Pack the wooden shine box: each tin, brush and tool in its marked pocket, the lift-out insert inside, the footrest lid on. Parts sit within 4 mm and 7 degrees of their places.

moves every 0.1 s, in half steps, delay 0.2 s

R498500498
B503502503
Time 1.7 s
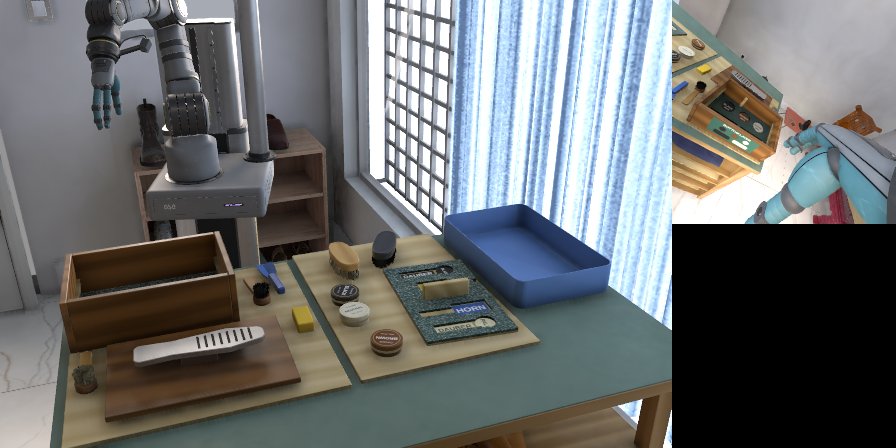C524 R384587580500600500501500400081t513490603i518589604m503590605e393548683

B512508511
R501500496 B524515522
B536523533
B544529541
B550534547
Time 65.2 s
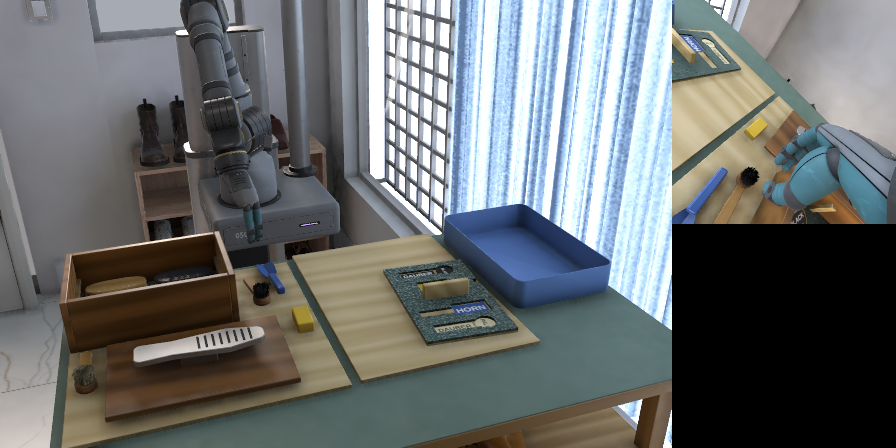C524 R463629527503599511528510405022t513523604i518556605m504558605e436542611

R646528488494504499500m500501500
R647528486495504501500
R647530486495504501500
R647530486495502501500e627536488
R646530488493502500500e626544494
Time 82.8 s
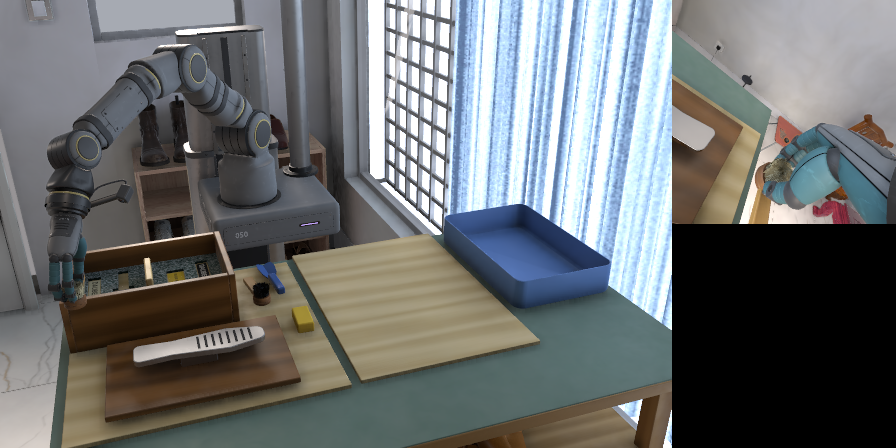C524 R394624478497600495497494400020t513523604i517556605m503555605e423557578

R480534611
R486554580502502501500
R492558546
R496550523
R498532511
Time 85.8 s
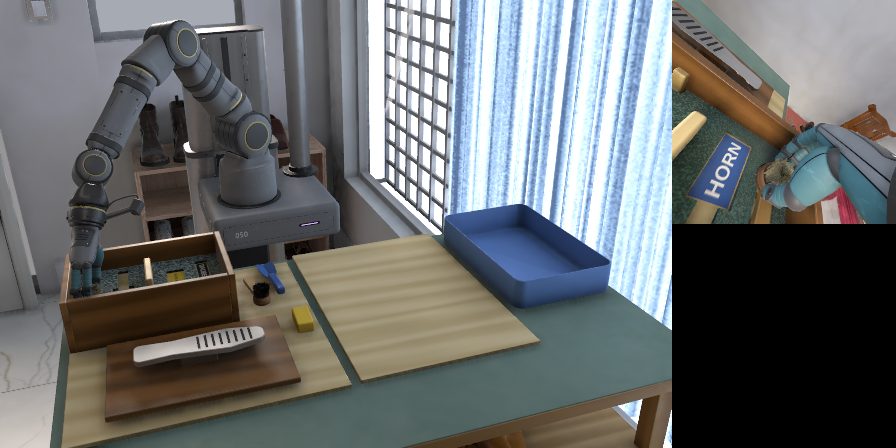C524 R390643502496600497497497400029t512518605i518560605m503559605e417554588

Rt500498500m500503500
hold
Rt501501500
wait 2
R501486498
R501468498
R509436501500496500500
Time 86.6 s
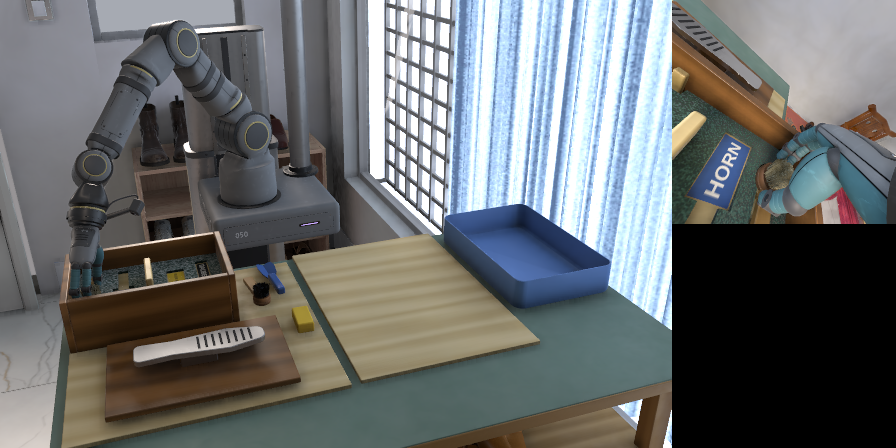C524 R390643502496600497497497400040t513513604i518565605m503565605e417554588

R522414506500492500500i500501500
R555420516499478502500
R589440526501466503500
R614466534500454504500
R627482539500450504500
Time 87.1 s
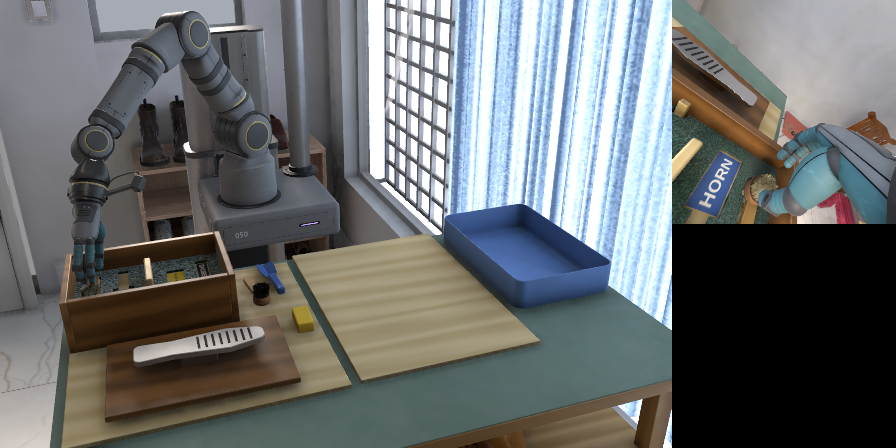C524 R396630503496600496506496400040t513513604i518566605m503565605e424548593

R631492541498448503500
R633496542497446505500
R634498541497446505500
R634498541497446505500
R634498541498446503500
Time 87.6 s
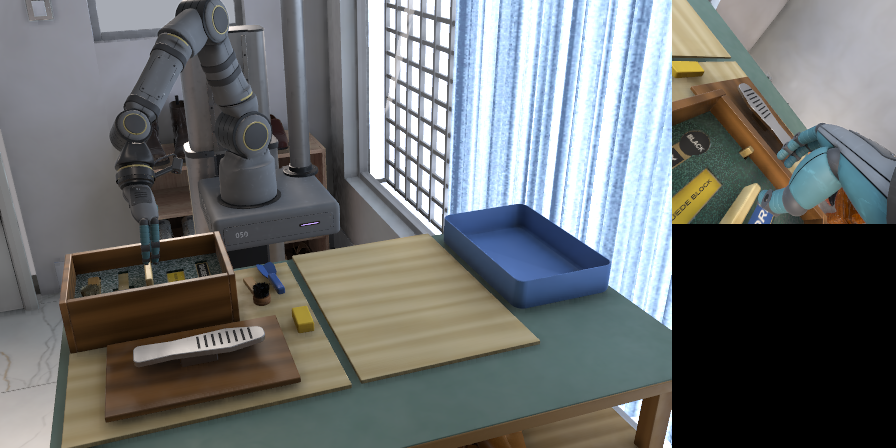C524 R421628511494600493539496408040t513513604i518566605m503565605e433543601

R634498541496446502500
R633500542496446502500
R631504541496448502500
R620528537497452501500
R604558532497458501500
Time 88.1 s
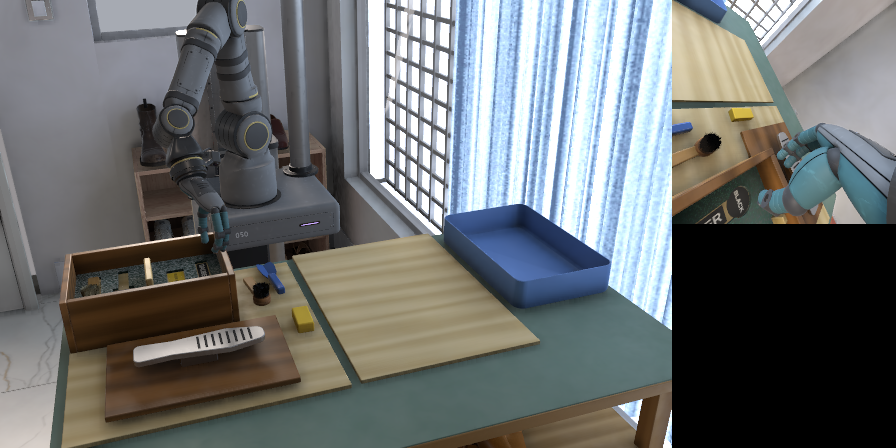C524 R446628519494599488568495427040t513513604i518566605m503565605e442542607

R570586522
R541598512500484500500
R518586506
R507566504
R502538501
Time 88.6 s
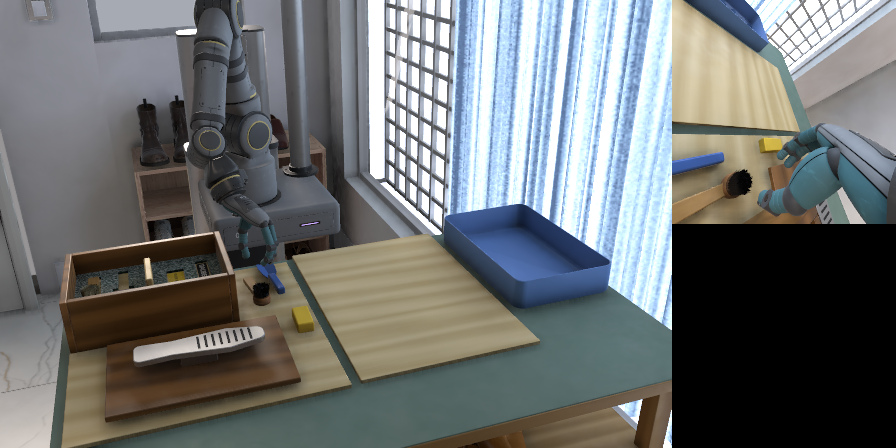C524 R460641523496599486581495441040t513513604i518566605m503565605e437543600

hold
R500506500
hold
hold
hold
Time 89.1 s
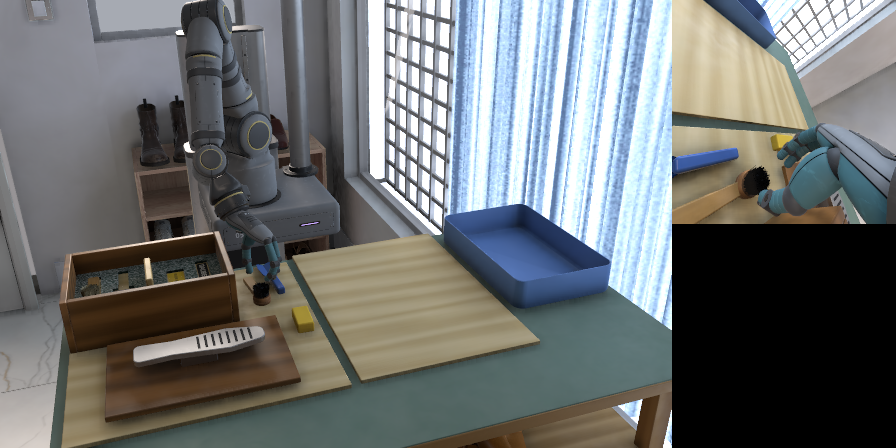C524 R460646523496599486581495442040t513513604i518566605m503565605e434545596

R498510499499498502500
R498522499
R499540497
R499550497t500503500i500497500m500497500
R498548499t500505500i500495500m500495500
R498538499i500495500m500495500
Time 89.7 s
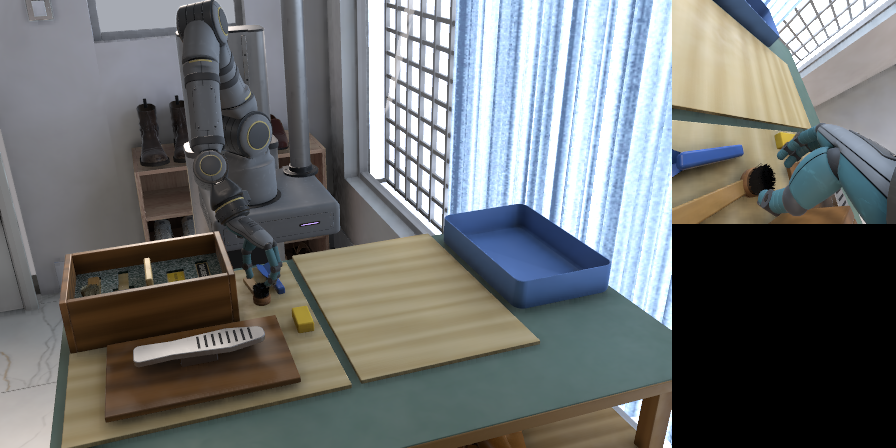C524 R460651523496599486582495442040t513513604i518566605m503565605e430547593

R498524499t500504500i500495500m500495500
R500512500t500504500i500495500m500495500
Rt500504500i500495500m500495500
Rt500504500i500495500m500495500
Rt500504500i500495500m500495500
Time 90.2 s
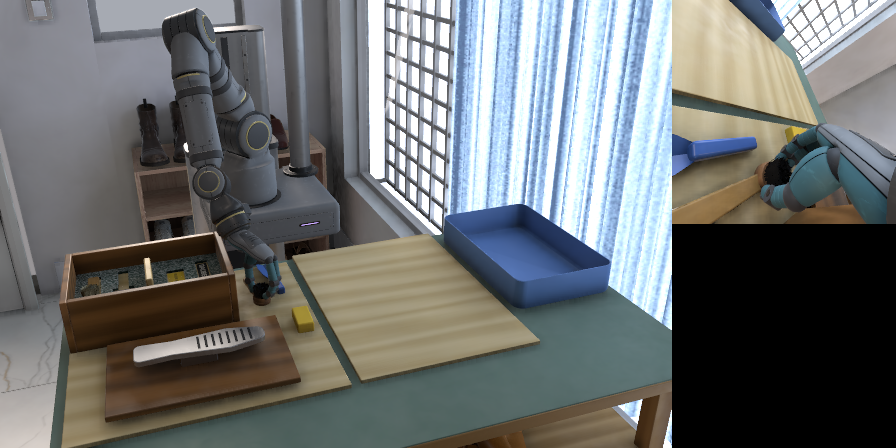C524 R460656523496599486582495442025t513520604i518558605m503557605e426549589

Rt500501500i500495500m500495500
Rt500502500i500498500m500499500
Rt500505499i500497499m500499499
Ri500498499m500500499
Rt500508499i500496499m500497499
Rt500507499
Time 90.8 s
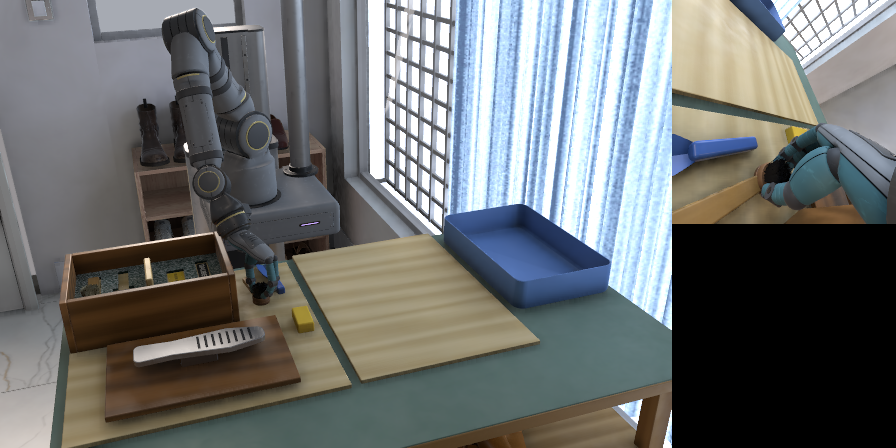C524 R460656523496599486582495442021t513521605i518554606m503554605e426549589

hold
R501492498
R501480498
R499456497
R497426498498500499500
R493396496
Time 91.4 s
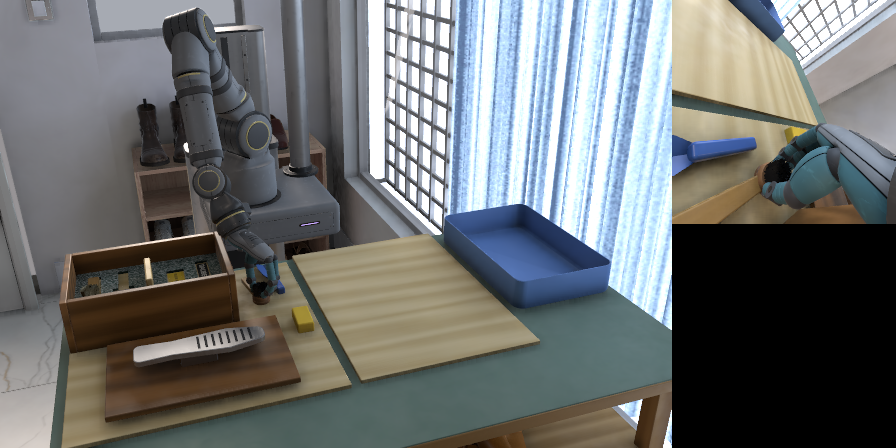C524 R460655523496599486582495442020t513521605i518554606m503554606e428548591

R490372497
R476368493500504500500
R454378487502508501500
R424408479502512501500
R393446470502516501500
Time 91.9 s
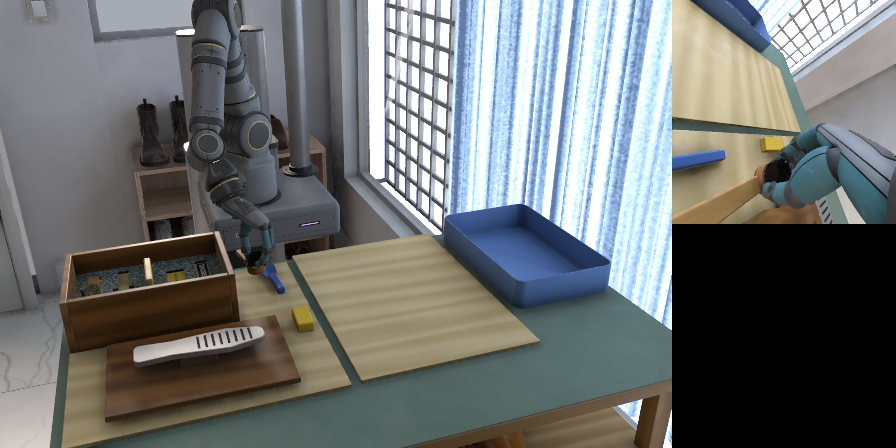C524 R458634522496599484581494442020t513521605i518554606m503554606e442542605

R386490469500518500500
R400534472500516500500
R430556480
R460558489
R482544494
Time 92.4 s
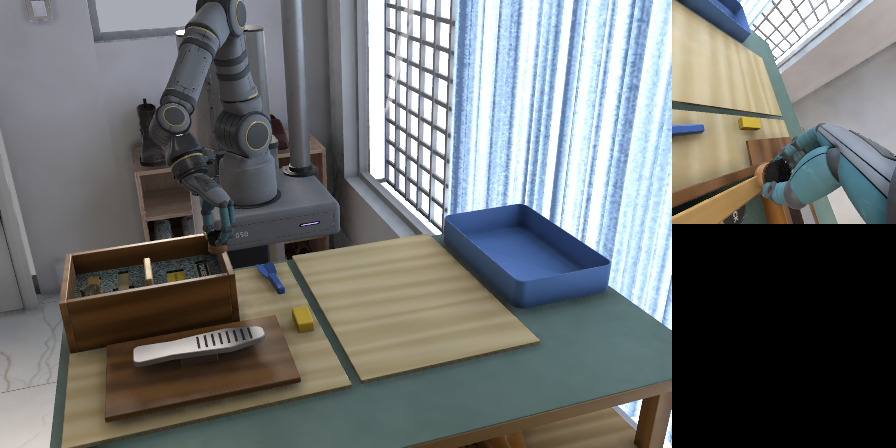C524 R440628517495599485575494434020t513521605i518554606m503554606e437543603

hold
hold
hold
hold
hold
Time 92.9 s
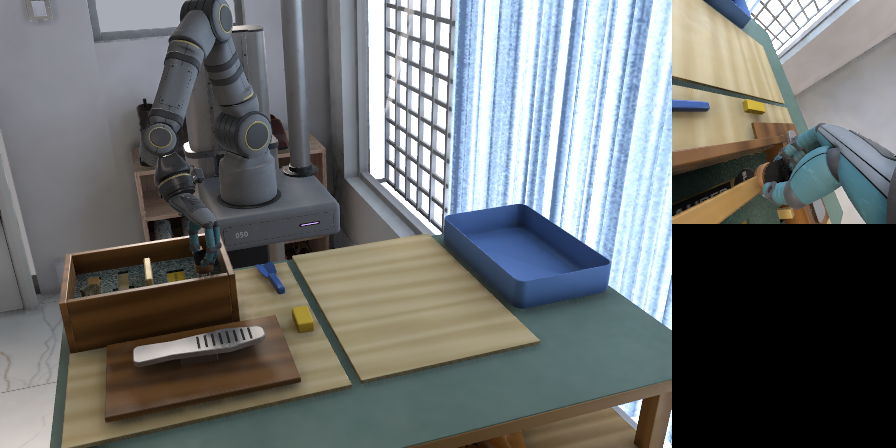C524 R436635516494599485574495433020t513521605i518554606m503554606e433544600

R498508499503504499500
R499516497505508499500
R499528497508510498500t501506499
R499536497508510498500
R501538498
R501532498
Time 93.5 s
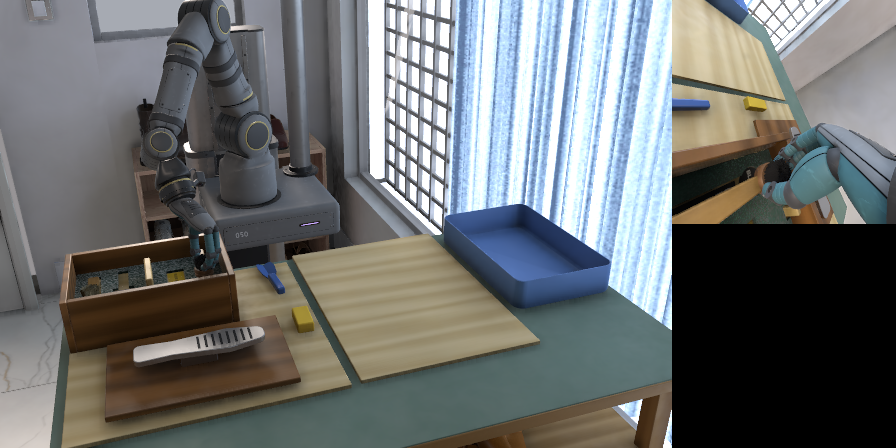C524 R436638516494599489571496430020t513521605i518554606m503554606e432545598

R500522500
R500512500
R500506500
hold
hold
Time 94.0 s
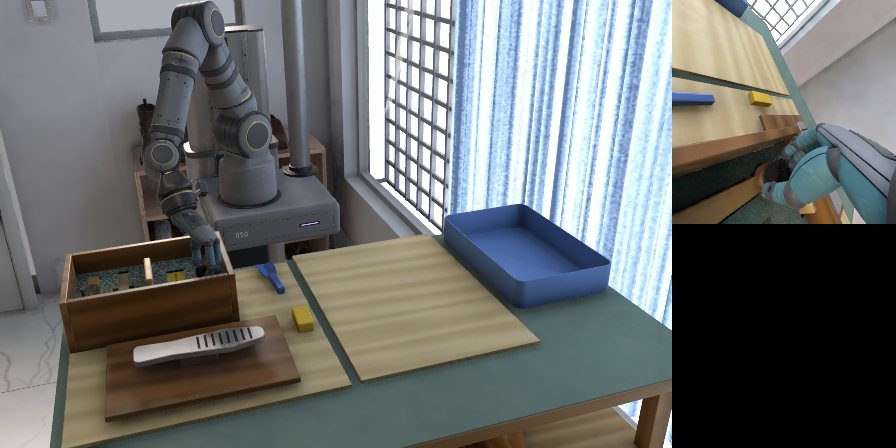C524 R436643516495599490570497429020t513521605i518554606m503554606e430546596

hold
R501500498t501503499i500498499m500499499
R502500497t501500500i500499500m500500501
Rt500499500i500501500m500501500
Rt500499500i500502500m500502500
Rt500498500i500503500m500503500
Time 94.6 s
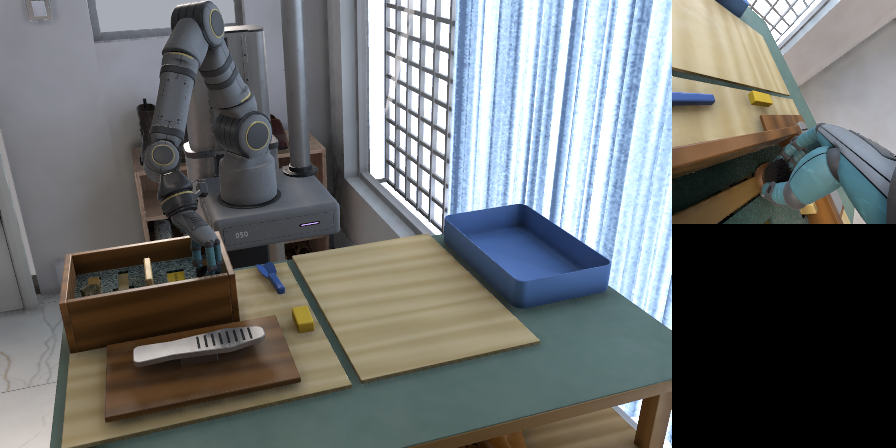C524 R437643516495599490570497429022t513520605i518555606m503554606e430546595

Rt500497500i500503500m500504500
Rt500494500i500508500m500508500
Rt500496500
Ri500505500
R498494499
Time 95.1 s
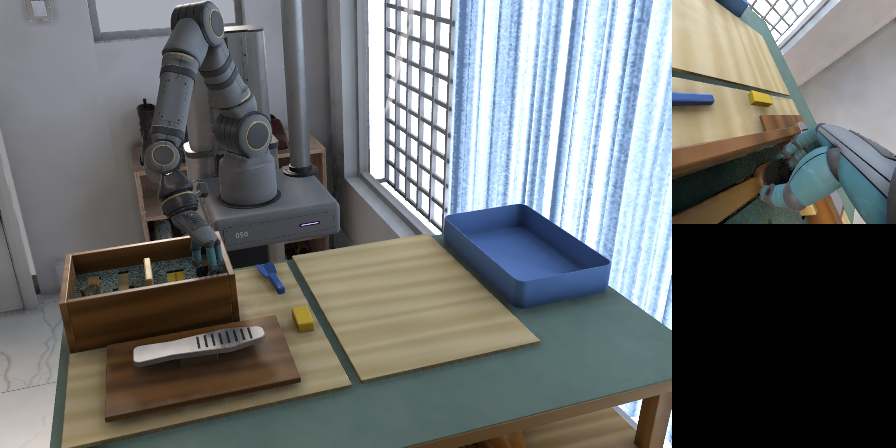C524 R437643516495599490570497429032t513516605i518560606m503560606e430546595

R498484499
R500462500
R505432499500496500500
R516418496502488501500t500497500i499503500m501504500
R537426489504476500500i499504500
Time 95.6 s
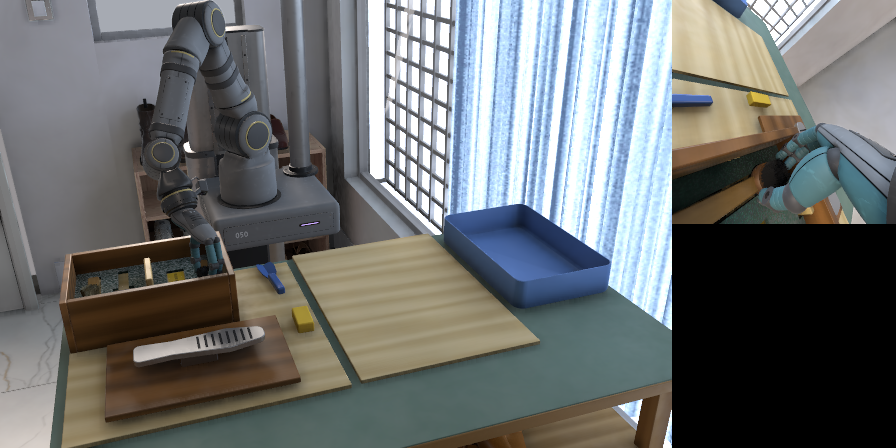C524 R437640516495599490570497429036t513515605i518564606m503563606e432545597

R552448482508464502500
R563472479508458502500
R569488477510454503500e478516462
R570496478509452505500
R570500478509452505500
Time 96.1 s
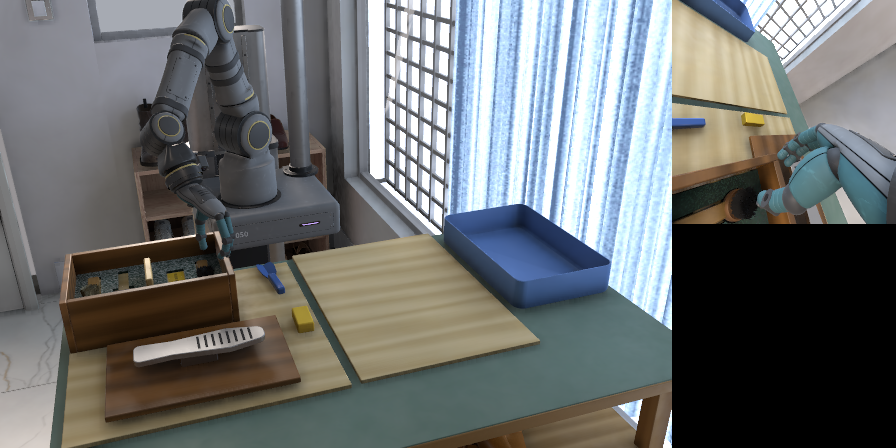C524 R444628513495600492582500443043t513512605i517567606m504567606e434545596

R570502478507452504500
R571504477507452504500
R571506477506452506500
R573514478506450506500
R573530478506450506500
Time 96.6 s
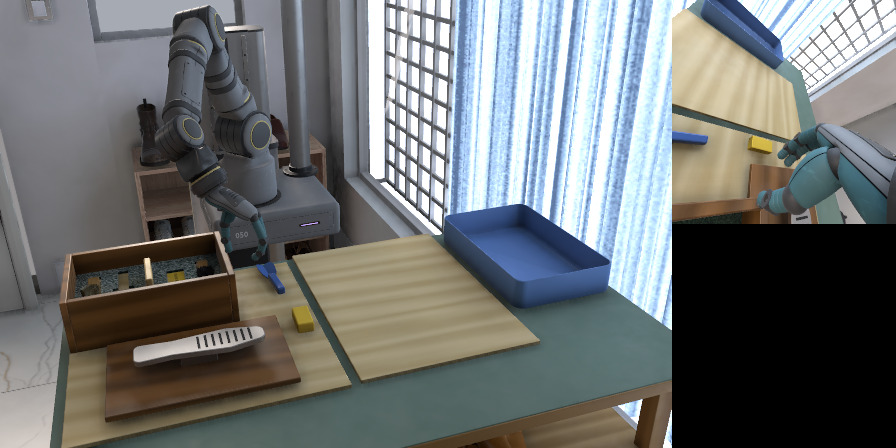C524 R458629510494600496596505471043t513512605i517567606m504567606e431550586

R573552478505450507500
R572578479505452507500
R569590480505454507500
R563592483503458506500
R552578486503466506500
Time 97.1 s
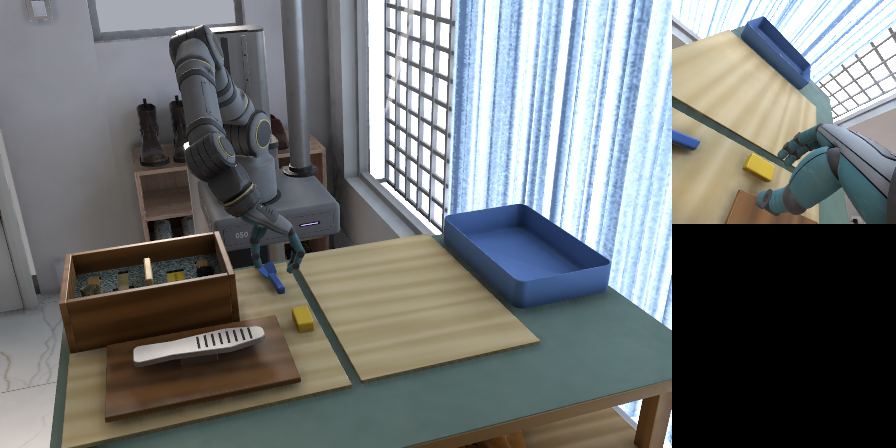C524 R472637505490599497599510504043t513512605i517567606m504567606e433560571

R538558490501474505500
R525538493500484504500
R514520496499490502500
hold
hold
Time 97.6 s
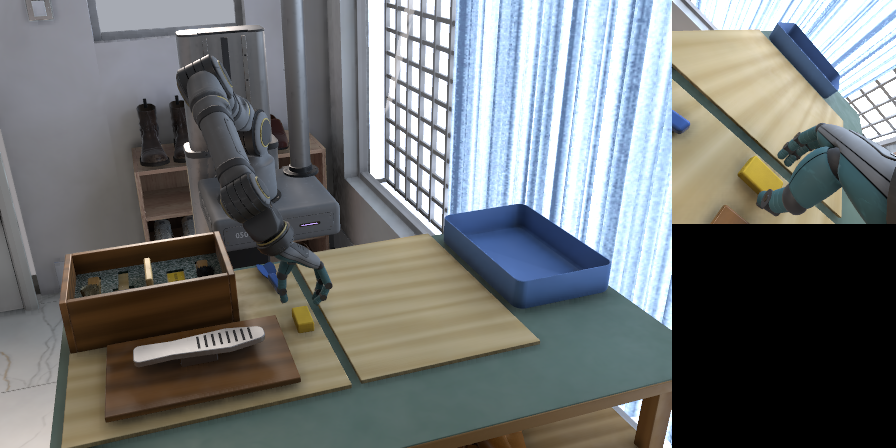C524 R480650503487599497596514524043t513512605i517567606m504567606e437569562

R500500500
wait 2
R498508499
R498518499
R497530501
R499538502499502502500t500504500i500497500m500497500
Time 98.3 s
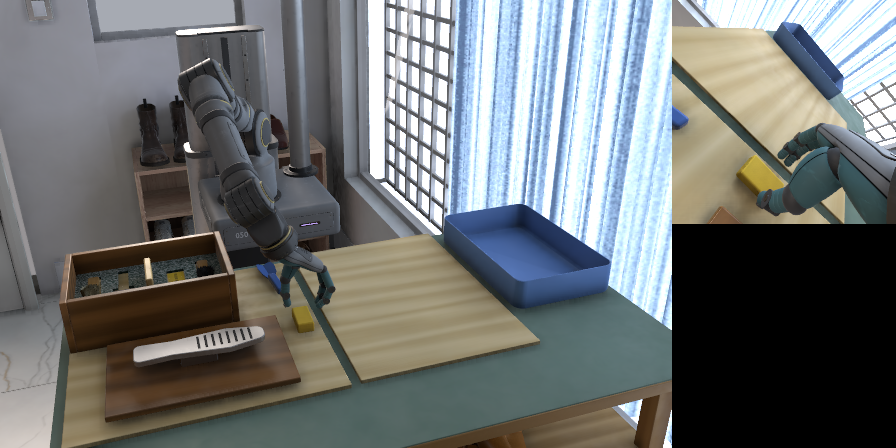C524 R481651503487599496596514525043t513512605i517567606m504567606e437570562

R499538502t500507500i500495500m500494500
R499530502i500495500
R498520499t500506500i500494500m500494500
Rt500505500i500494500m500494500
Rt500505500i500494500m500494500
